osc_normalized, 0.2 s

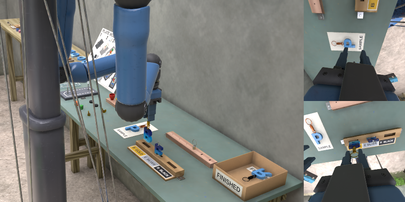R 325 27 157, 0 0 -100, -2 -100 0, 25. L 345 196 128, 0 0 -100, -99 17 0, 40. Base. Camera -550 -1223 860, 53 75 -38, 83 -56 5

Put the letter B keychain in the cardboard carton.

[0.067, -0.134, 0.056, 0.000, 0.000, 0.000, 0.99, 0.000, 0.000, 0.000, 0.000, 0.000, 0.000, 0.15, 0.000, 0.000, 0.000]
